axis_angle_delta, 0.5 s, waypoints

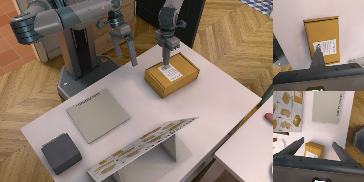R 595 -142 201, 42 -6 -91, -89 14 -42, 128. L 681 50 110, 14 -2 -99, 98 -16 14, 0. Base. Camera 1187 -677 1021, -42 43 -80, 69 72 3

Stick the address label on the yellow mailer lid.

right position: 0.0 0.0 0.0; gripper: 12.8
left position: -2.0 8.4 7.5; rotation: 0.97 0.23 -0.02 0.3; gripper: 9.2
base: 0.0 0.0 0.0
